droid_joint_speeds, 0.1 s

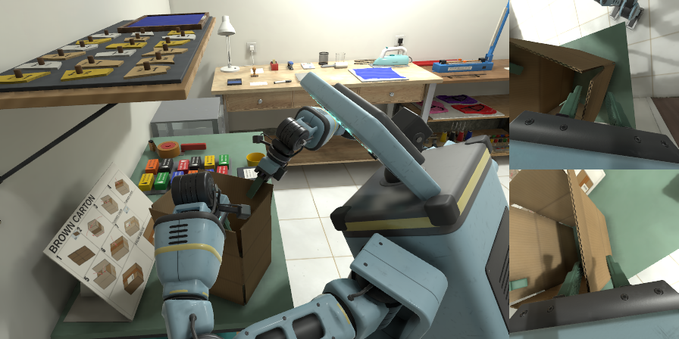R joints 134 13 -81 100 -96 73 77, 503 91 240, 34 43 -84, 29 -89 -34, 44. L joints 132 73 -72 117 -64 93 -113, 427 300 248, 10 -36 -93, -28 89 -37, 44. Torso joints 348. Base. Camera -38 693 802, 57 -64 -51, -76 -65 -4

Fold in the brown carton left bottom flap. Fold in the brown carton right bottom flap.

[0.23, 0.18, 0.26, 0.14, 0.32, 0.26, 0.00, 0.60, 0.24, -0.09, 0.24, -0.37, 0.22, 0.49, -0.03, 0.60, 0.000, 0.000, 0.000, 0.00]
